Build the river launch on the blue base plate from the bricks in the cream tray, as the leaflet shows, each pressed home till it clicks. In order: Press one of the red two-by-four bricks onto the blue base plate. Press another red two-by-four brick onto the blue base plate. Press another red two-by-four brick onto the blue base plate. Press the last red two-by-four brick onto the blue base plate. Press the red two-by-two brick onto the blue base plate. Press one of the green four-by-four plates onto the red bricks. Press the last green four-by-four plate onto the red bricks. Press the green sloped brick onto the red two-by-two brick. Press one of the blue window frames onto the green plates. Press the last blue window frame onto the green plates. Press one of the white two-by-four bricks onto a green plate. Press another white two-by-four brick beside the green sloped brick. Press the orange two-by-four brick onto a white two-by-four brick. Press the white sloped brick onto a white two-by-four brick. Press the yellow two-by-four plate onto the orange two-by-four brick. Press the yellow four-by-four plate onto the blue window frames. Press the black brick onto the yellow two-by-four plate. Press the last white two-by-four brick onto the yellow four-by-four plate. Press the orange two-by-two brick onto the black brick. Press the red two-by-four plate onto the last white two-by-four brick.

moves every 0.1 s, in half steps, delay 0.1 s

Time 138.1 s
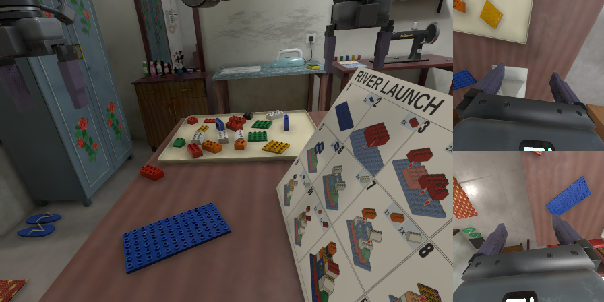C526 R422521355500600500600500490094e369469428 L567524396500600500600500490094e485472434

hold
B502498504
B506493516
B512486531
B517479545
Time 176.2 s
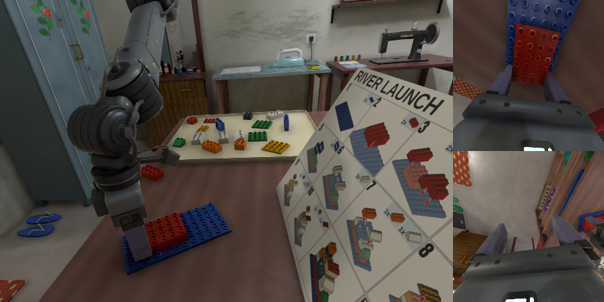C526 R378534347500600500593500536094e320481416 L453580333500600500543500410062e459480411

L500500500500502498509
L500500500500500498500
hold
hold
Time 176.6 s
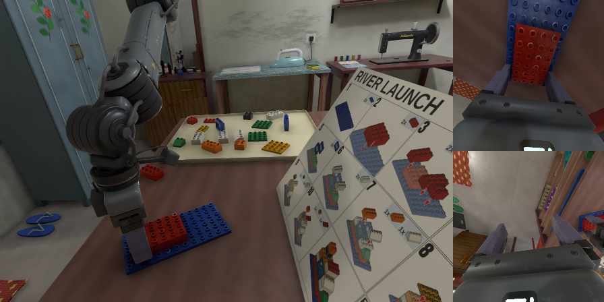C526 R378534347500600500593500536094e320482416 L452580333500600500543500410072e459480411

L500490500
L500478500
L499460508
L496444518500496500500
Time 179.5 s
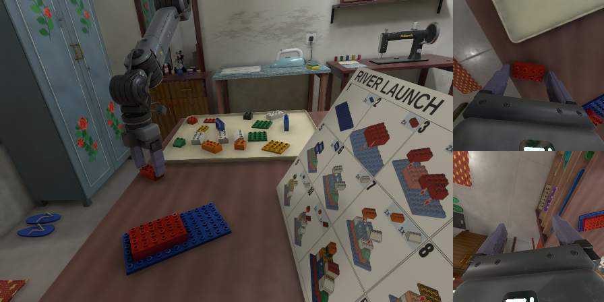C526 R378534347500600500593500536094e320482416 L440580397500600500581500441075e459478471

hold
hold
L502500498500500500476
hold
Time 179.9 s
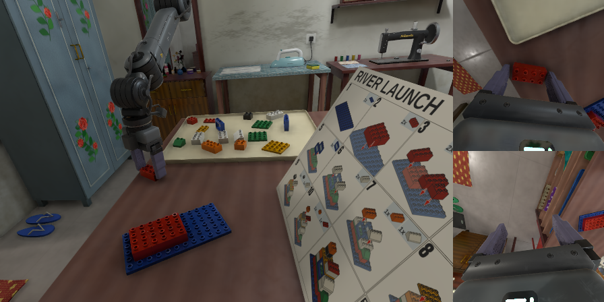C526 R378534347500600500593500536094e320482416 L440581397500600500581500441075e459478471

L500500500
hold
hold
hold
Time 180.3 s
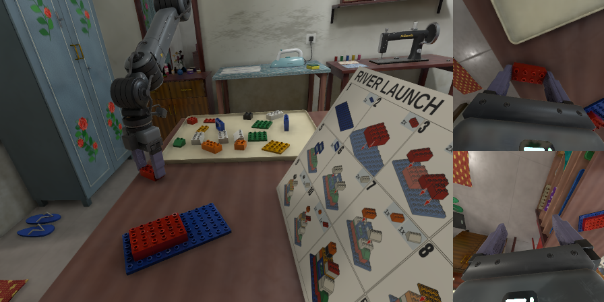C526 R378534347500600500593500536094e320482416 L440581397500600501581500441063e459478471

hold
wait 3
L500490500
L500480498
L507476493500502500500
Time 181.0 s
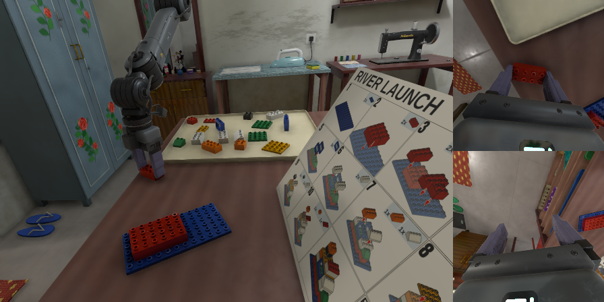C526 R378534347500600500593500536094e320482416 L440580397500600500581500441062e459478471

L512474481500506500500
L525474459500510500500
L538478438500514500500
L548482425500520500500
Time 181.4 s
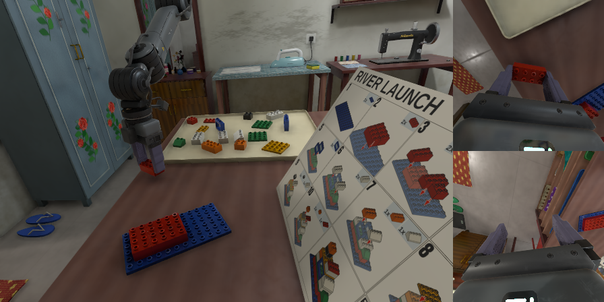C526 R378534347500600500593500536094e320482416 L444574390500600500577500436062e459479468

L553484420500522500500
L555486418500522500500
L555488418500522500500
L555488418500522500500
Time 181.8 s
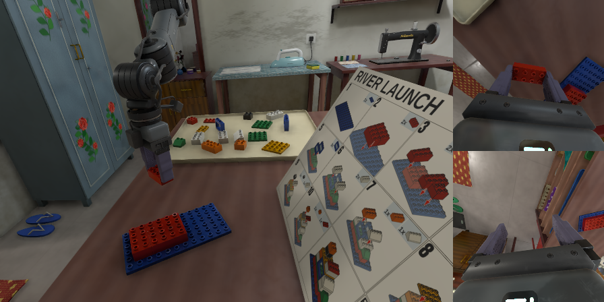C526 R378534347500600500593500536094e320482416 L454571375500600500567500426062e458483458

L555488418500522500500
L555490416498520500500
L553494420500520498500
L545500431500518500500
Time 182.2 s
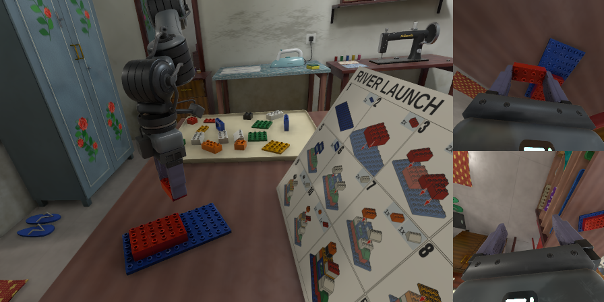C526 R378534347500600500593500536094e320482416 L466569357500600500554500416062e460485440

L537508444500514500500
L522514467500510500500
L512516485
L502514496
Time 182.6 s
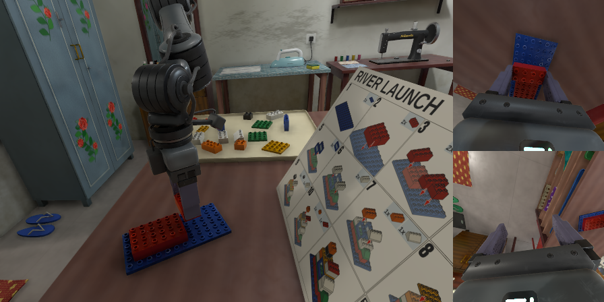C526 R378534346500600500593500536094e320482416 L474571344500600501544501410062e466483425

L500508500
L500504500
L500504500
hold
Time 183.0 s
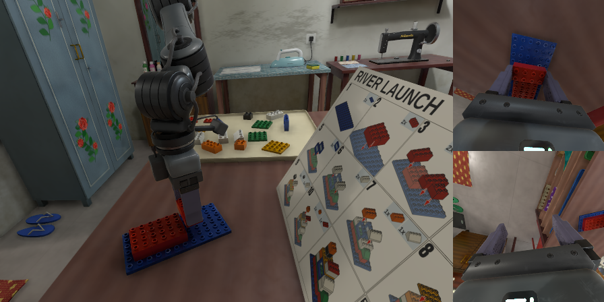C526 R378534347500600500593500536094e320482416 L474572344500600500544500410062e466482424

hold
hold
L502504500500502500500
L502510498
L501516496
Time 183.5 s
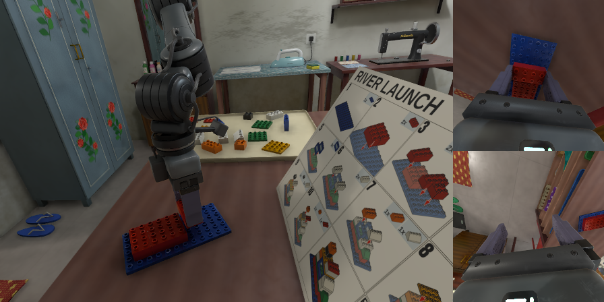C526 R378534347500600500593500536094e320482416 L474573344500600500543500410062e467482424

L499520496
L498518500
L498514502
L500512500
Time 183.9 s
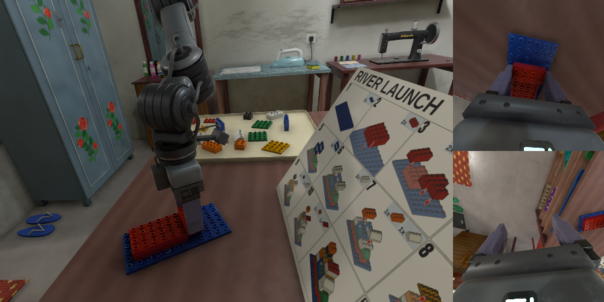C526 R378534347500600500593500536094e320482416 L474577343500600500543500410062e467482422

L500510500
L498510500
L498516504
L497522506
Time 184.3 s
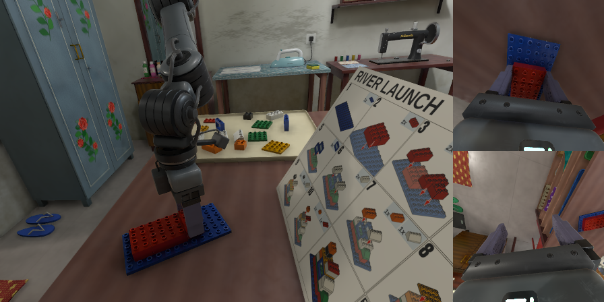C526 R378534347500600500593500536094e320482416 L474579343500600501543501410062e468481421

L497528506
hold
hold
hold
L498512504
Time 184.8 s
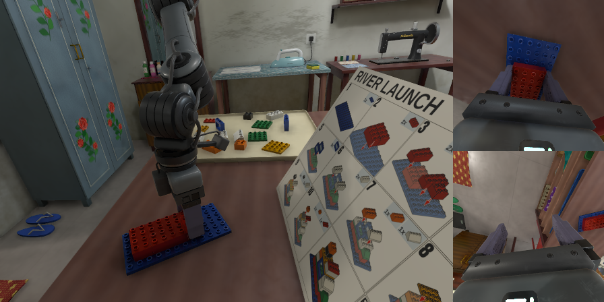C526 R378534347500600500593500536094e320482416 L474580343500600500543500410062e468481420

L500502500500500500510
L500500500500500500509
hold
hold
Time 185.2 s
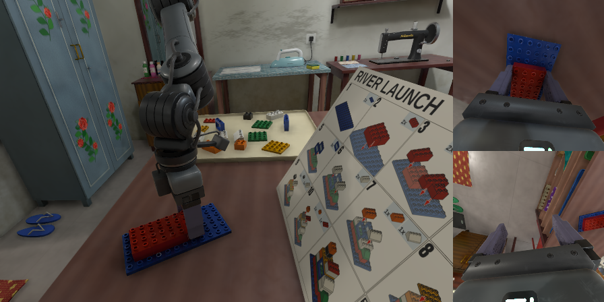C526 R378534347500600500593500536094e320482416 L474580343500600500543500410069e468482420

L500498500
L500490500
L500476502
L499456510
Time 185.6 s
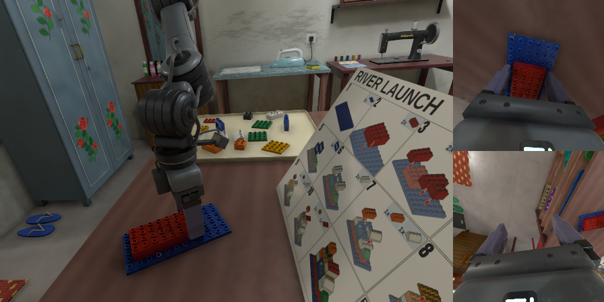C526 R378534347500600500593500536094e320482416 L474578343500600500543500410071e468482421

L497440522500498500500e478512550
L493442552500496500500
L490454577500492500472
L488474597500490500500
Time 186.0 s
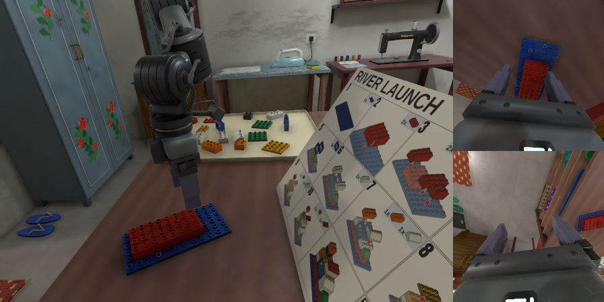C526 R378534346500600500593500536094e320482416 L473566351500600500545500411071e464484432

L486492605500490500500
L486502609502490500500
L486506607502490500500
L484508607500490500500
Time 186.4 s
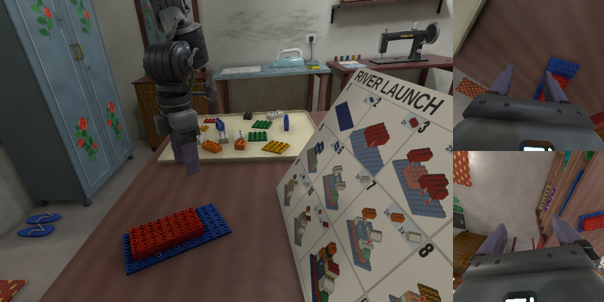C526 R378534347500600500593500536094e320482416 L471564374500600500551500414054e458484453

L486508607500490500500
L486506607500490500500e494460594
L486506605500490500500
L484508607500490500500
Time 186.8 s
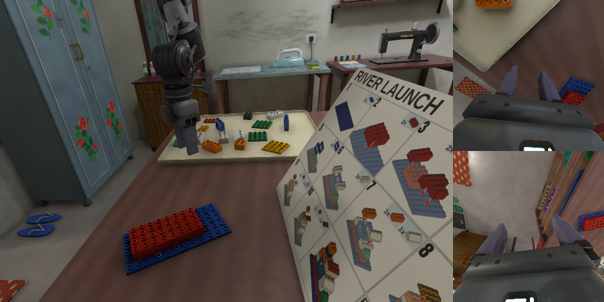C526 R378534347500600500593500536094e320482416 L467566401500600500559500419043e457474480

L486508607500492500500
L486506607500492500500
L486506607500490500500e501438569
L486506605500490500500
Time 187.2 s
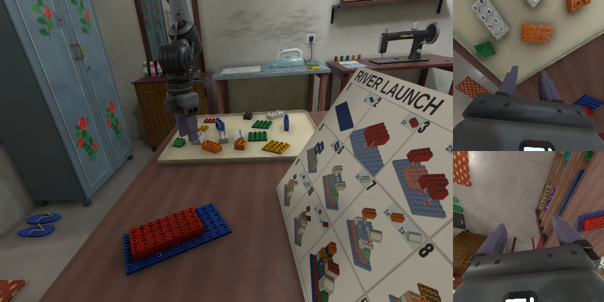C526 R378534347500600500593500536094e320482416 L465567421500600500563500423043e460464493

L486506605500490500500
L488506607500490500500
L486506607500490500500
L485506605500490500500e483444538
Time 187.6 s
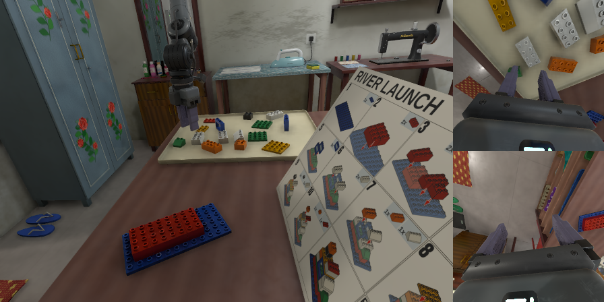C526 R378534347500600500593500536094e320482416 L462568445500600500569500428043e459450506

L487506601500490500500
L489506583500492500500e514460520
L492506563500494500500e582468503
L495504552500496500500e604476489
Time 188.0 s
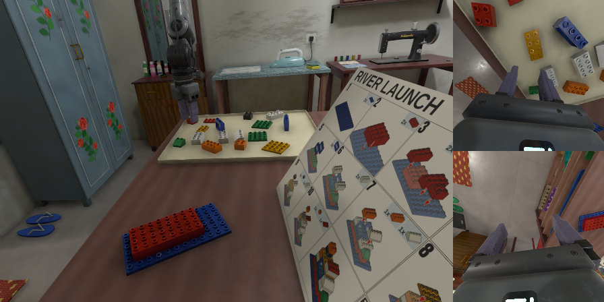C526 R378534347500600500593500536094e320481416 L459570465500600500574500433043e459438513

L495502558502496500500e584478487
L486504577500492500500e566480486
L486508595500490500500e552482487
L490508593500492500500e534492488
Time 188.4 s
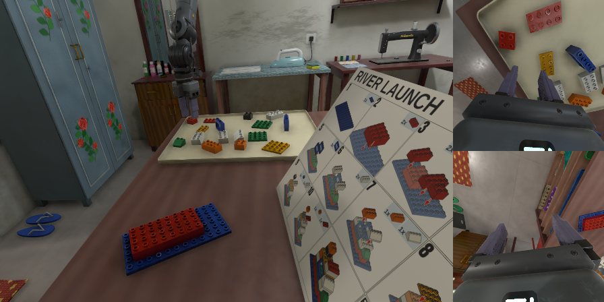C526 R378534347500600500593500536094e320482416 L457571480500600500577500437043e478433510

L492512576500494500500e521500491
L494514550500496500500e511508491
L494512528e505510493
L496508512e505508493
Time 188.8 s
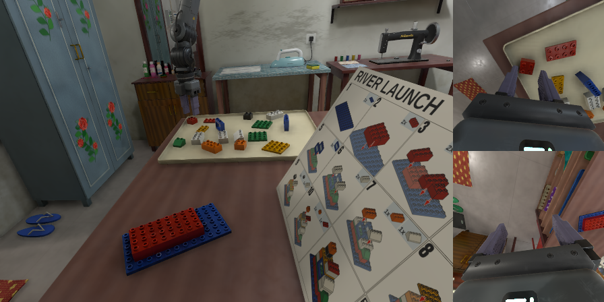C526 R378534347500600500593500536094e320482416 L456573495500600500580499440043e483433508

L499506504e507506493
hold
hold
hold
L500510500
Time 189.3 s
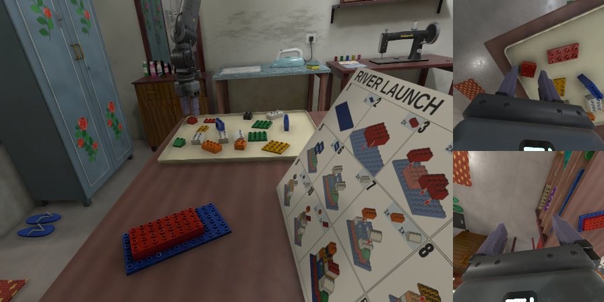C526 R378534347500600500593500536094e320481416 L455574496500600500580500440043e484435507

L500518500e503518490
L500522500500502500500e506522487
L502520500e504518488
L500514500e503514490
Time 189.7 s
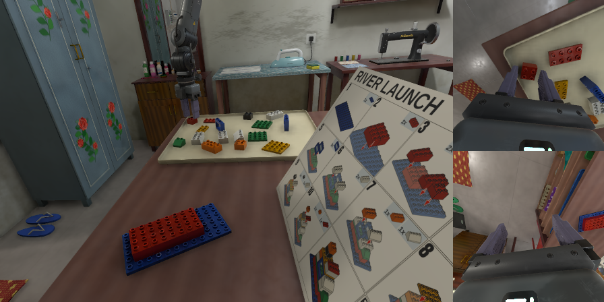C526 R378534347500600500593500536094e320482416 L456577496500600500579500439043e484438505

L498508500e505508491
hold
hold
hold
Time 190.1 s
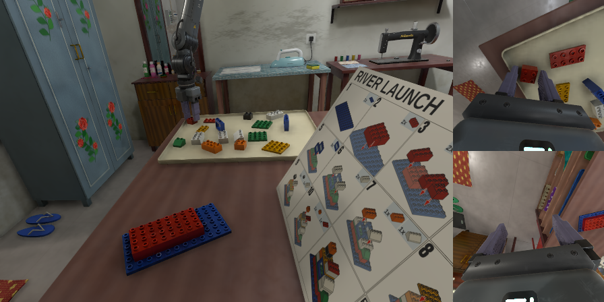C526 R378534347500600500593500536094e320481416 L456580496500600500579500439043e485440503

L500500500500500500476
hold
hold
hold
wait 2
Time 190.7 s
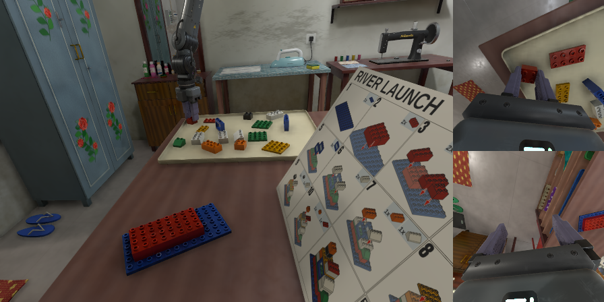C526 R378534347500600500593500536094e320481416 L456580496500600500579500439031e485440503

hold
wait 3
L500490498
L501478496e523488495
L504468486e540484487
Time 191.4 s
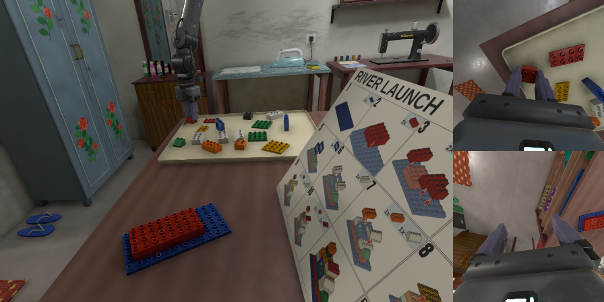C526 R378534347500600500593500536094e320481416 L455578495500600500579500439030e485439503

L508464469500502500500e549484478
L512470441500506500500e552490468
L517480417500508500500
L518490404500508500500
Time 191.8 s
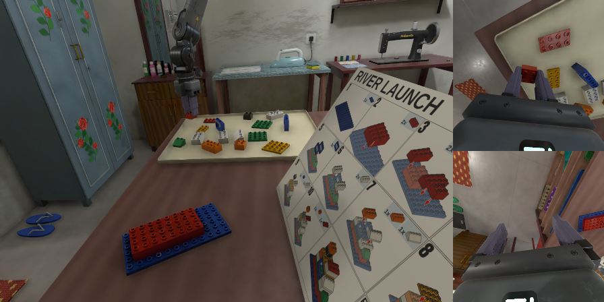C526 R378534347500600500593500536094e320482416 L457571486500600500577500437030e495436499

L519494400500510500500
L519498398500510502500
L519498398500508502500
L519498398500508500500
